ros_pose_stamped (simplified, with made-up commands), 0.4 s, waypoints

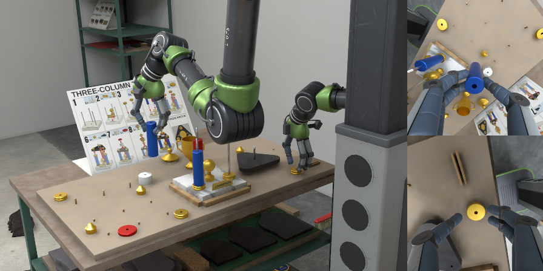R 356 -202 50, -1 0 -100, -98 18 1, 45, tips 0 -32 145, 12 31 146, -12 31 147. L 520 207 218, 0 1 -100, 84 55 1, 20, tips 0 19 145, 12 -19 147, -12 -16 146. Base. Camera -659 840 638, 78 -54 -32, -58 -82 -4
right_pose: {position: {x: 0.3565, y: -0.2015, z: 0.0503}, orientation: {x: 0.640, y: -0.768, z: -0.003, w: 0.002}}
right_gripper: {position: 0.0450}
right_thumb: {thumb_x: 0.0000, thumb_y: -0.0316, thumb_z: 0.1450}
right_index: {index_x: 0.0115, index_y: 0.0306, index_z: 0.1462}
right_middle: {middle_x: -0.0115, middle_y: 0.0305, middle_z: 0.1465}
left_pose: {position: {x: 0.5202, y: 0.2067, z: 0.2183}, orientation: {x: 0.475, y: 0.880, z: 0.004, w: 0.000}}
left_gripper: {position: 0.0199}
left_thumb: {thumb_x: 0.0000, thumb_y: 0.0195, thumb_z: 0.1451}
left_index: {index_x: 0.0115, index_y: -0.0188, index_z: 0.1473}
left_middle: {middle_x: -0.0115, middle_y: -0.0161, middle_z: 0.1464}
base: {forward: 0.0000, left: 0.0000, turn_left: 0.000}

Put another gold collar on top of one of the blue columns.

right_pose: {position: {x: 0.3563, y: -0.2014, z: 0.0504}, orientation: {x: 0.640, y: -0.768, z: -0.003, w: 0.002}}
right_gripper: {position: 0.0452}
right_thumb: {thumb_x: 0.0000, thumb_y: -0.0317, thumb_z: 0.1450}
right_index: {index_x: 0.0115, index_y: 0.0301, index_z: 0.1460}
right_middle: {middle_x: -0.0115, middle_y: 0.0307, middle_z: 0.1465}
left_pose: {position: {x: 0.4317, y: 0.0584, z: 0.2891}, orientation: {x: 0.528, y: 0.849, z: 0.001, w: -0.002}}
left_gripper: {position: 0.0050}
left_thumb: {thumb_x: 0.0000, thumb_y: 0.0070, thumb_z: 0.1411}
left_index: {index_x: 0.0115, index_y: -0.0068, index_z: 0.1437}
left_middle: {middle_x: -0.0115, middle_y: -0.0071, middle_z: 0.1434}
base: {forward: 0.0000, left: -0.0001, turn_left: 0.000}
